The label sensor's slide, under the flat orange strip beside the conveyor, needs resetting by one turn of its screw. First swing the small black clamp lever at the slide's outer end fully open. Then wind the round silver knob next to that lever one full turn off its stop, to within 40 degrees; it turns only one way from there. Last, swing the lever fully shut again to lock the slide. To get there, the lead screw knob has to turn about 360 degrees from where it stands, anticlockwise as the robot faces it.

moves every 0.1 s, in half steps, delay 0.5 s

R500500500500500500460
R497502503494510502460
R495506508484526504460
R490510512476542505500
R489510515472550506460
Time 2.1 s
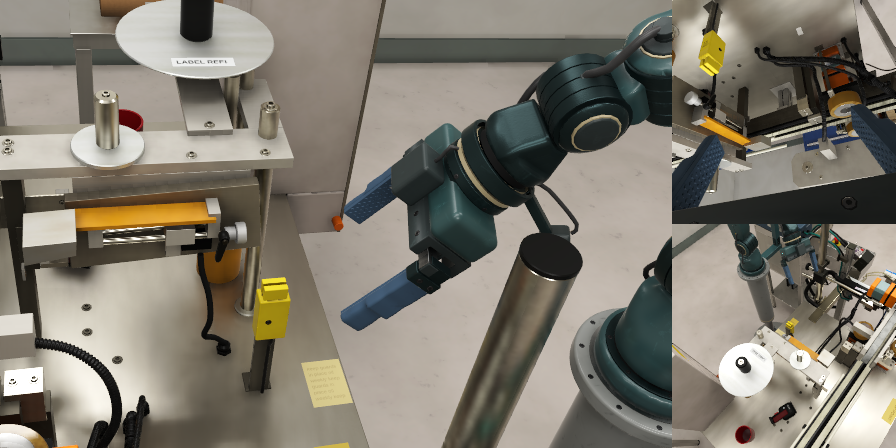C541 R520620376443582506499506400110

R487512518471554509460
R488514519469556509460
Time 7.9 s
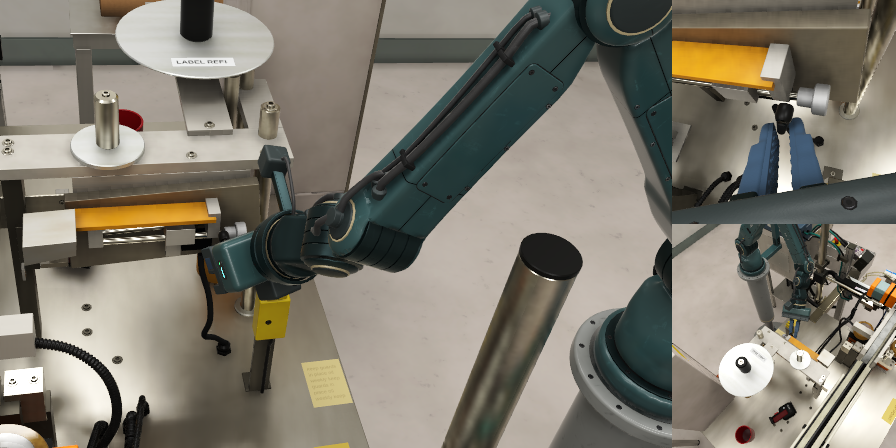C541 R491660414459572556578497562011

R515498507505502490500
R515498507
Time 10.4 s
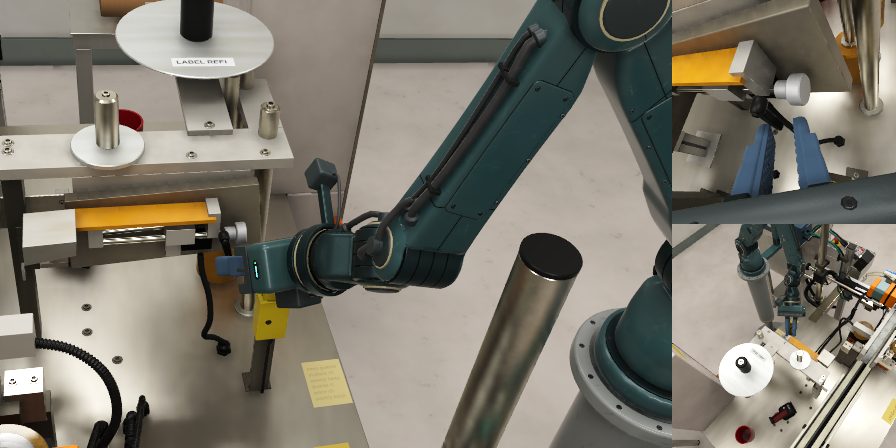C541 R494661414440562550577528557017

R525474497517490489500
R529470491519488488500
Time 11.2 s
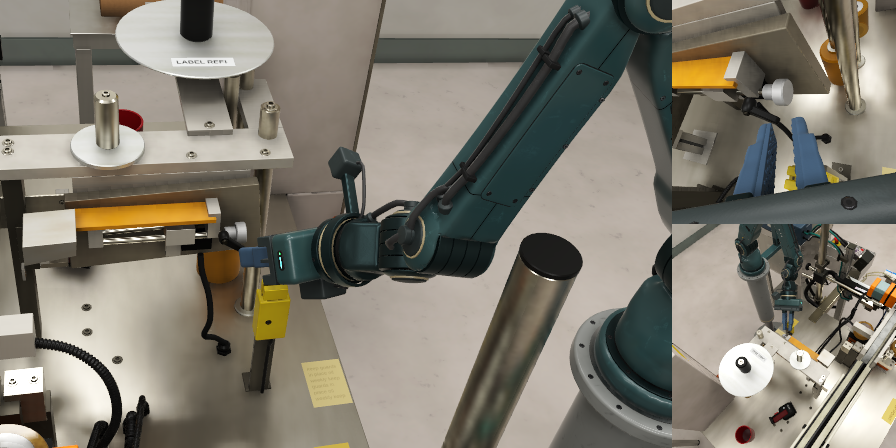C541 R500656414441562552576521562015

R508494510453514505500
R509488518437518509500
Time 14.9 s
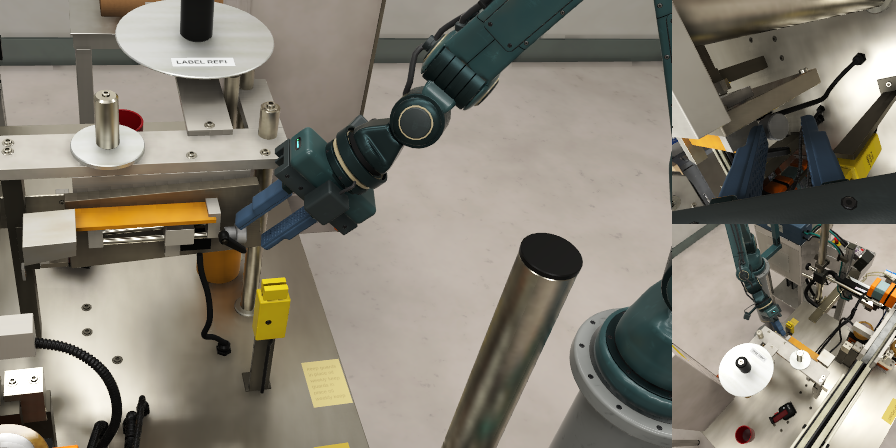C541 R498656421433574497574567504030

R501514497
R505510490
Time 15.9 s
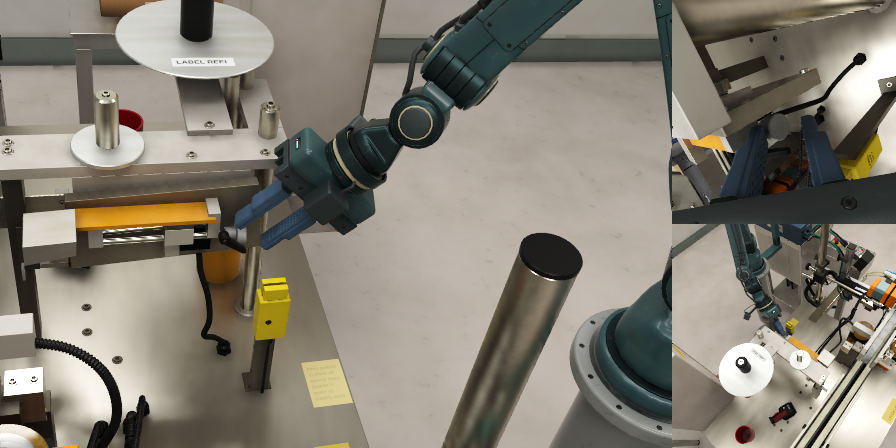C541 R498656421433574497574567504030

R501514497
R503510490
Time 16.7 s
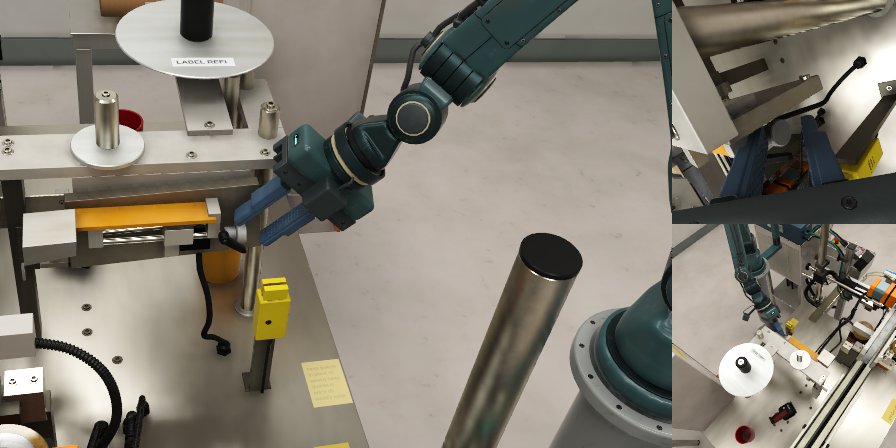C541 R497656423433574497574567504030

R496508517
R498518505
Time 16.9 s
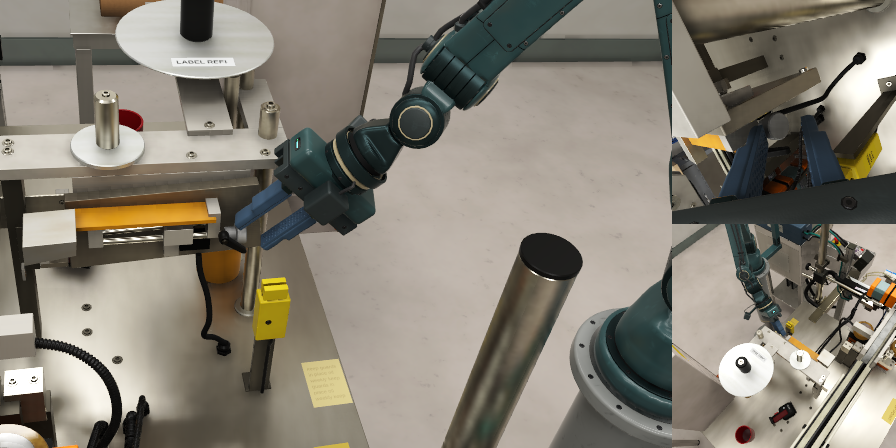C541 R498656421433574497574567504030

R501514497
R503510492
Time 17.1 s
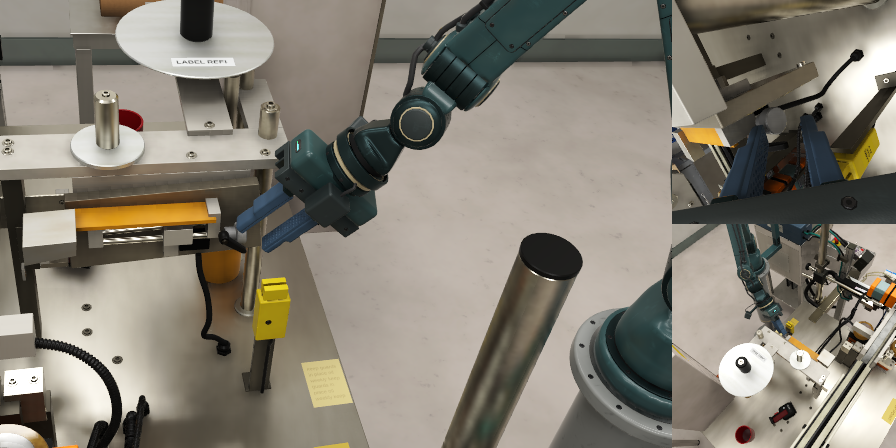C541 R498655421434575497575566504029

R505510485
R507508478
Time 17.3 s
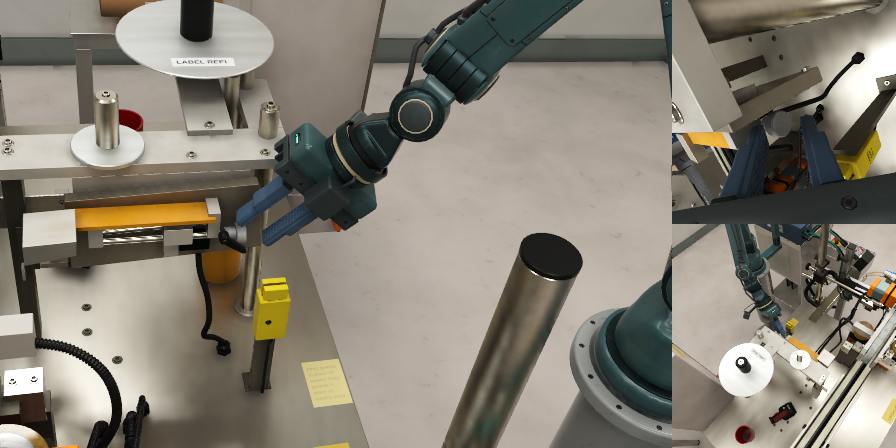C541 R498654423434575496575566504029

R505500485
R505492492
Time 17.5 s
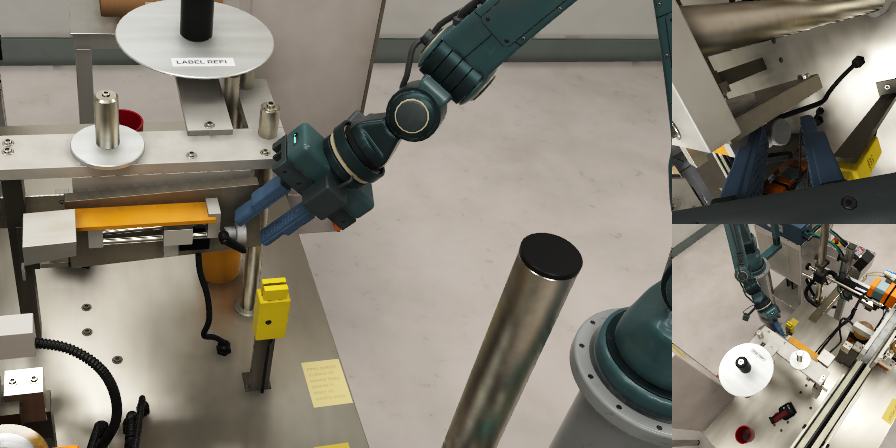C541 R497656423434575496575566504030

R507484497
R510480498
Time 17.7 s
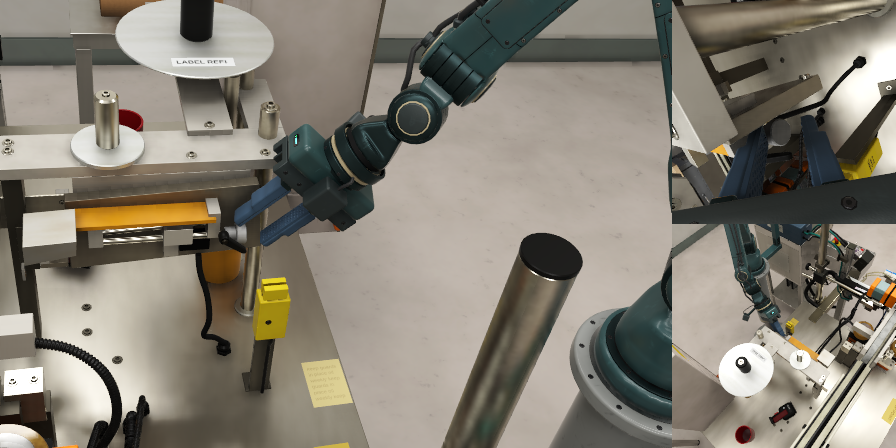C541 R497656423433574497574567504030

R508486499
hold
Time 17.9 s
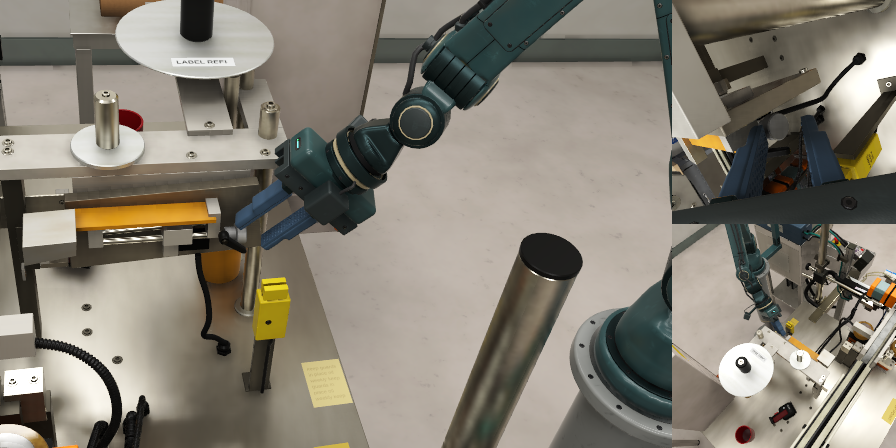C541 R498656421433574497574567504030

hold
hold
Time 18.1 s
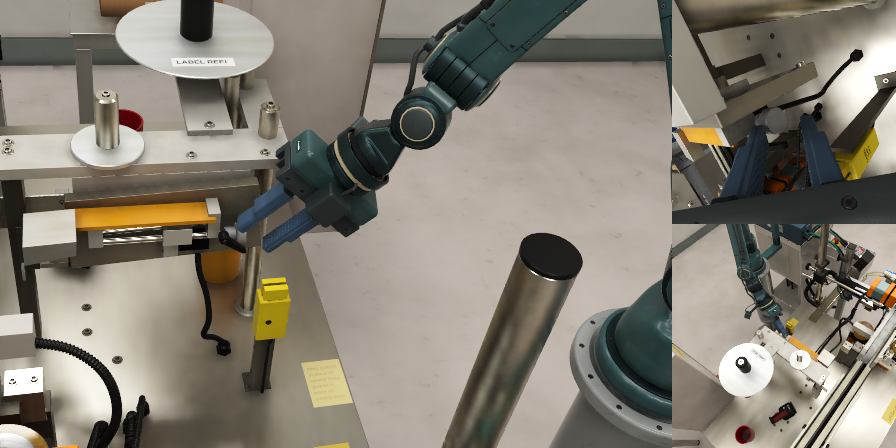C541 R499655421434575497575566504029

R492508512
R484516521
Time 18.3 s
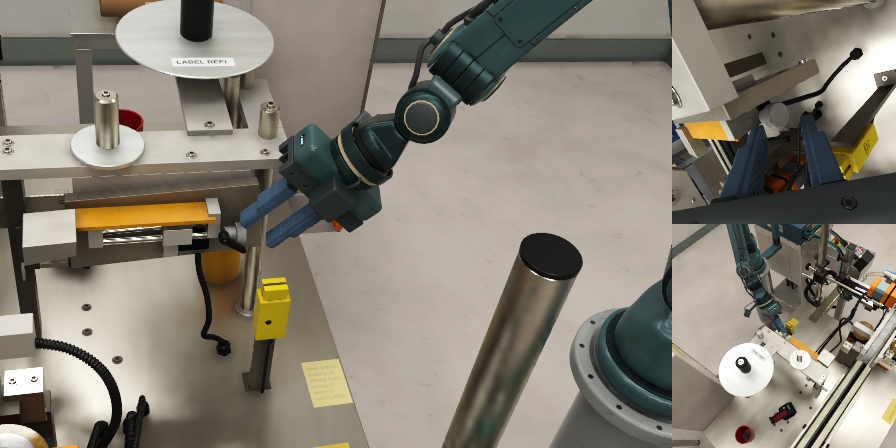C541 R500653420434575496575566504029

R486522518
R494522507
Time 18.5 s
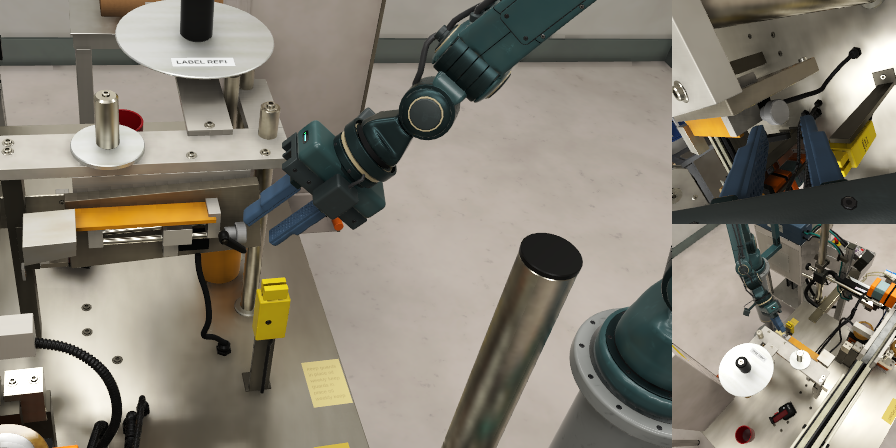C541 R500652420434575496575566504029

R501514497
R503510490
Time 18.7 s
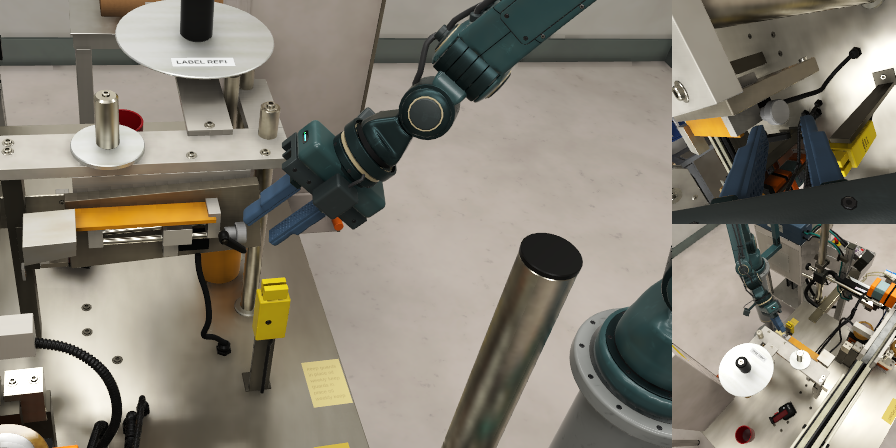C541 R499653421434575496575566504029

R505510485
R506508481
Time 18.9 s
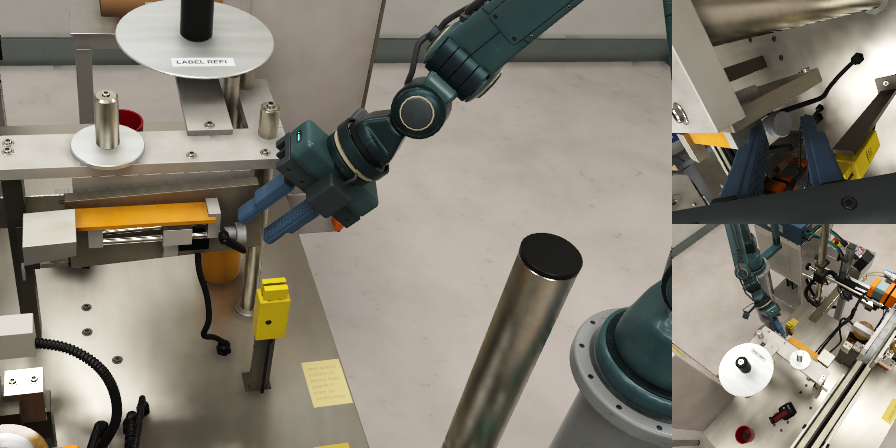C541 R498655423434575496575566504029

R505500485
R503492492
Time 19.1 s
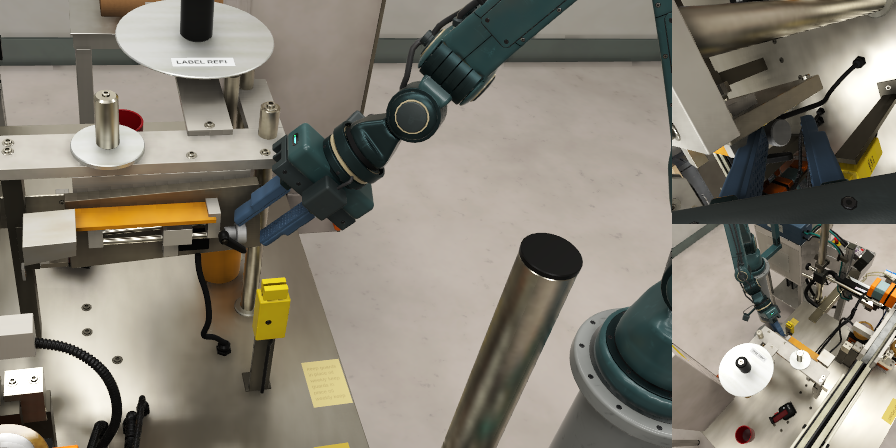C541 R497656423433575497574567504030

R499490509
R494496519
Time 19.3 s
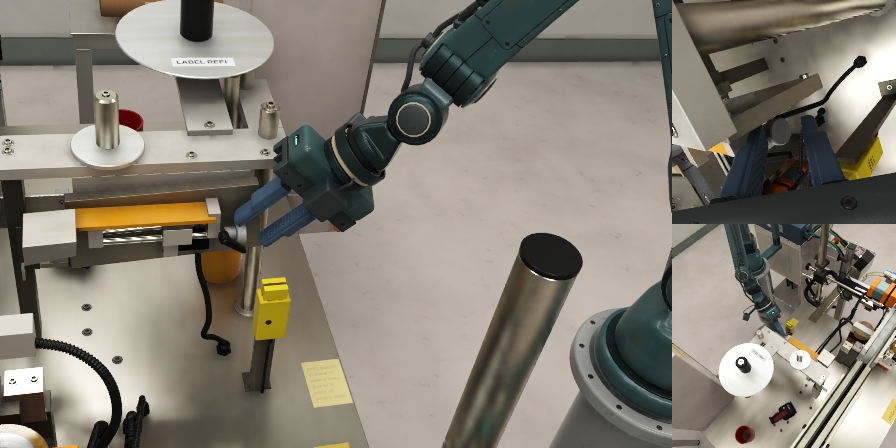C541 R497656422433574497574567504030

R496508517
R500516504
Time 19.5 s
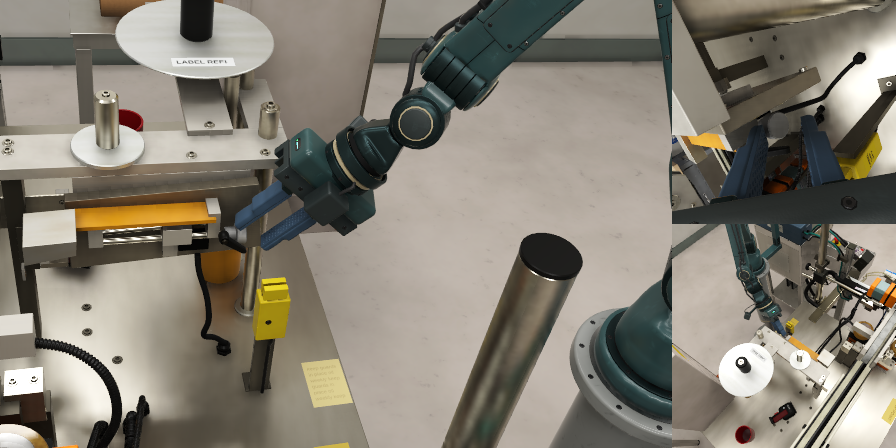C541 R498655421434575497575566504029

R501514497
R503510490
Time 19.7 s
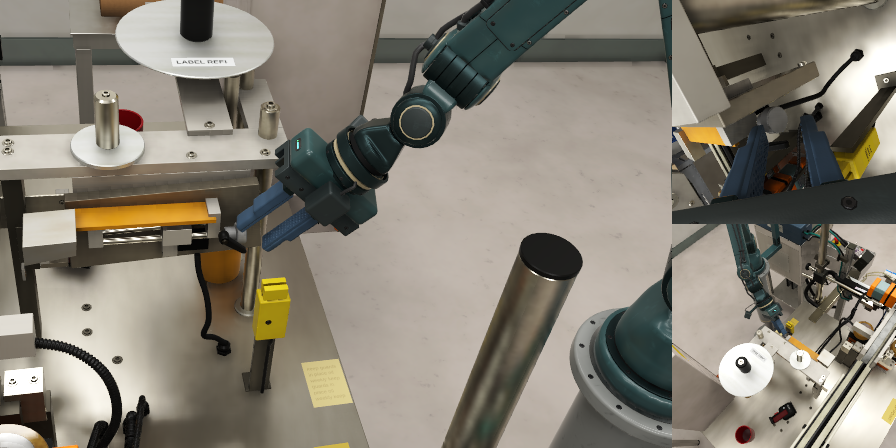C541 R498654421434575497575566504029

R503510486
R506508481
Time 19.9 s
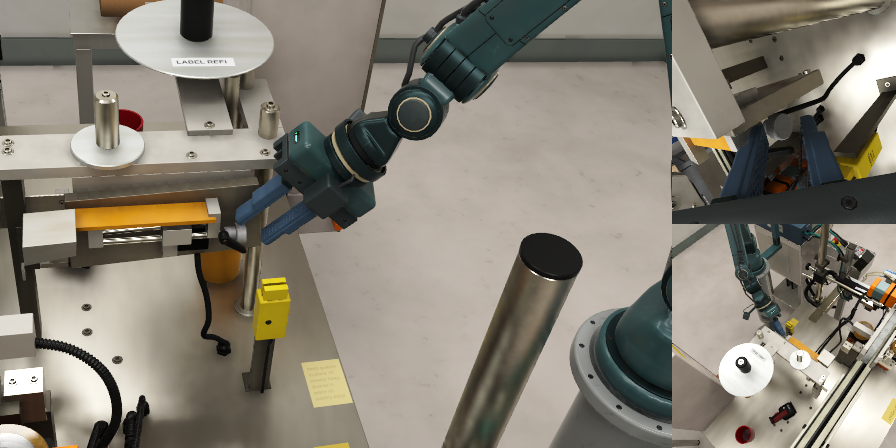C541 R497655423434575496575566504029

R505500485
R502490493
